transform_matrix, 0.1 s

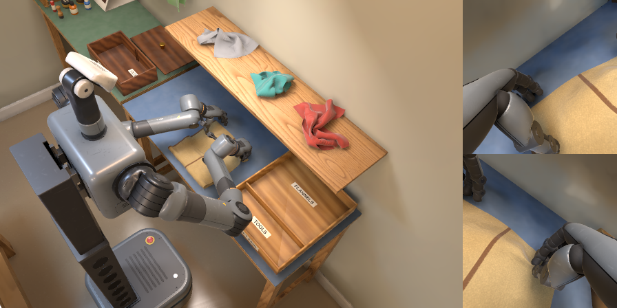R 569 -33 857, 2 8 -100, 100 -1 2, 0, tips 17 43 121, 24 56 124, 6 55 123, -13 51 121. L 584 144 857, 3 -9 -100, -100 2 -3, 78, tips 17 0 123, 28 -94 125, 6 -94 125, -17 -94 121. Base. Camera -111 -728 2259, 39 42 -82, 78 -62 5
right matrix: 0.009 1.000 0.020 0.569 0.997 -0.010 0.080 -0.033 0.080 0.019 -0.997 0.857; gripper: 0.000; thumb: 0.017 0.043 0.121; index: 0.024 0.056 0.124; middle: 0.006 0.055 0.123; ring: -0.013 0.051 0.121
left matrix: -0.019 -0.999 0.030 0.584 -0.996 0.016 -0.086 0.144 0.085 -0.031 -0.996 0.857; gripper: 0.078; thumb: 0.017 0.000 0.123; index: 0.028 -0.094 0.125; middle: 0.006 -0.094 0.125; ring: -0.017 -0.094 0.121
base: 0.000 0.000 0.000

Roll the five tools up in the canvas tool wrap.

right matrix: 0.009 1.000 0.019 0.570 0.997 -0.011 0.080 -0.033 0.080 0.018 -0.997 0.857; thumb: 0.020 0.062 0.113; index: 0.023 0.042 0.119; middle: 0.006 0.051 0.121
left matrix: -0.018 -0.999 0.030 0.585 -0.996 0.016 -0.086 0.143 0.085 -0.031 -0.996 0.855; middle: 0.006 -0.095 0.125; ring: -0.016 -0.094 0.121
